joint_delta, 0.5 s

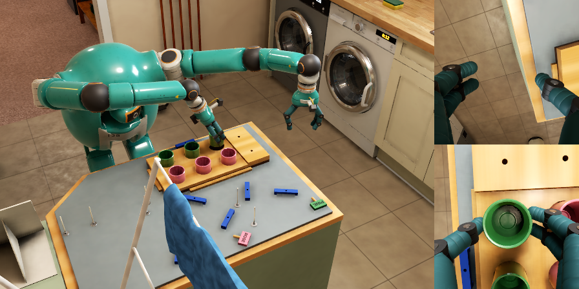R joints 143 15 -90 80 113 -54 91, 397 272 92, 0 40 -91, 100 1 0, 49, tips 0 -33 145, 12 33 146, -12 33 146. L joints 104 84 -50 57 -93 109 -110, 565 527 152, 1 -1 -100, -33 -94 1, 70, tips 0 44 145, 12 -43 146, -12 -43 146. Torso joints 341. Base. Camera 1627 -313 1120, -71 34 -62, 45 89 -2

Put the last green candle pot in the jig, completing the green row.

R486496489509483517509485t500511497i500492499m500490498 L500500500500500500500501t500499500i500500500m500500500 B500500500
